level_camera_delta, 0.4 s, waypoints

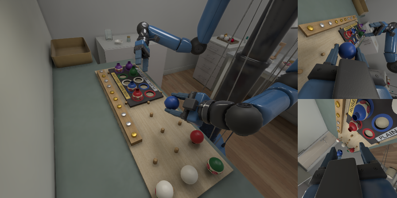R -14 340 641, 1 58 -81, 42 74 53, 74. L 109 335 360, -60 44 67, 36 -60 72, 52. Base. Camera 511, 4 66 75, 100 -7 0

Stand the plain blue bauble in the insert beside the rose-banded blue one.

R538490409469483476500 L481494555532503521494 B500500500
